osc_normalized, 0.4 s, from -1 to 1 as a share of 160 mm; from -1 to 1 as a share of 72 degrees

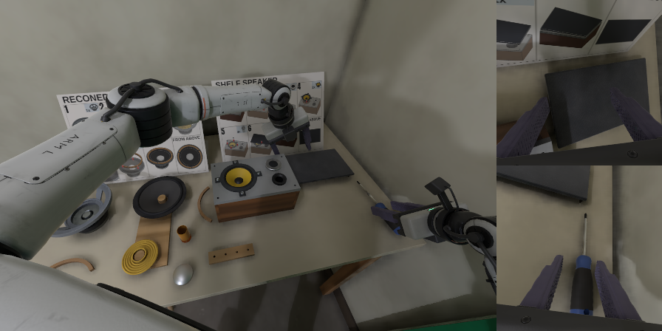R 560 -265 43, 63 20 -75, 48 -86 18, 50. L 676 29 83, 30 -29 -91, 46 -79 41, 94. Base. Head 18 46. Camera 146 25 536, 66 22 -72, 31 -95 0

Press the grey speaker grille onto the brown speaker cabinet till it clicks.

[-0.028, 0.010, 0.124, 0.000, 0.000, 0.000, 0.22, 0.000, 0.000, 0.000, 0.000, 0.000, 0.000, -0.47, 0.000, 0.000, 0.000, 0.000, 0.000]
